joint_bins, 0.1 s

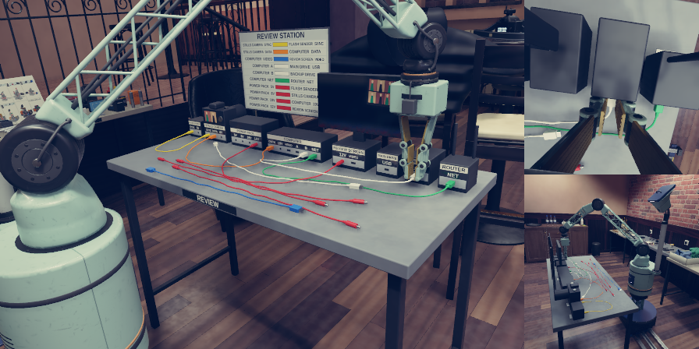R joints 31 46 86 0 48 -30, 786 -454 45, 0 0 -100, -1 -100 0, 16. Torso joints 17. Base. Camera -251 -874 466, 67 65 -36, 67 -74 -8

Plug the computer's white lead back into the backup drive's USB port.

128 128 128 128 128 128 0 128 128 128 128
